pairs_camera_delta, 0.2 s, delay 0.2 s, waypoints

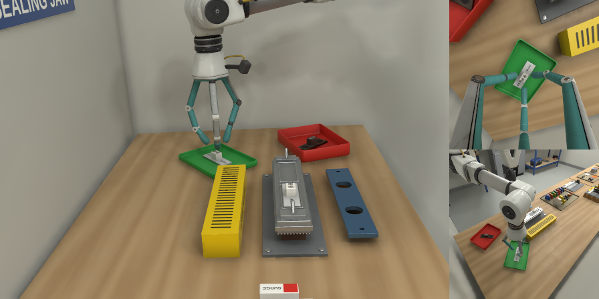R -18 -20 1090, 7 93 36, -82 26 -51, 36, tips 0 -24 199, 21 13 199, -21 12 199. Base. Camera 429, -7 -93 -36

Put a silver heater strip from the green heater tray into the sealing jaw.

position x=-2 y=+3 z=+1 rotation rx=+0.4 ry=+0.6 rz=+0.8 grip=+1 thumb thumb_x=+0 thumb_y=+0 thumb_z=+0 index index_x=+1 index_y=+1 index_z=+0 middle middle_x=+0 middle_y=+0 middle_z=+0 | base forward=+0 left=+0 turn_left=+0.0
